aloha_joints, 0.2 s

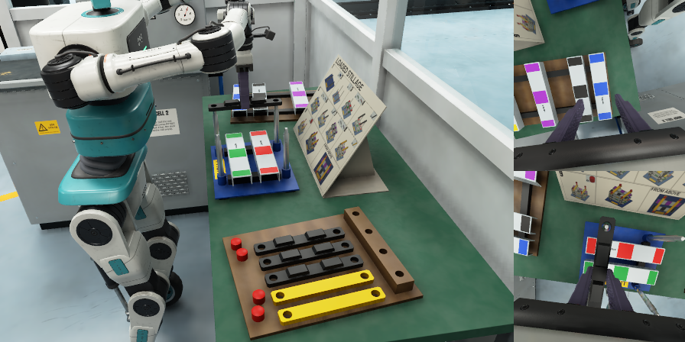R joints 98 -4 -90 81 -82 90 78, 403 96 1012, 0 0 -100, 12 -99 0, 29. L joints 96 84 -83 105 94 -102 -68, 379 460 1038, 0 0 -100, -100 -1 0, 68. Torso joints 399. Base. Camera 440 -1099 1539, -1 84 -55, 100 -2 -4
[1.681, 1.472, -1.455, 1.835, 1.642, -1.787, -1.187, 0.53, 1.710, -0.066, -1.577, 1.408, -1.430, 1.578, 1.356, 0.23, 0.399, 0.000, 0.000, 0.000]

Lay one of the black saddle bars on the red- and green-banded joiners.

[1.681, 1.472, -1.455, 1.835, 1.642, -1.787, -1.187, 0.53, 1.697, -0.064, -1.588, 1.414, -1.441, 1.564, 1.359, 0.01, 0.399, 0.000, 0.000, 0.000]
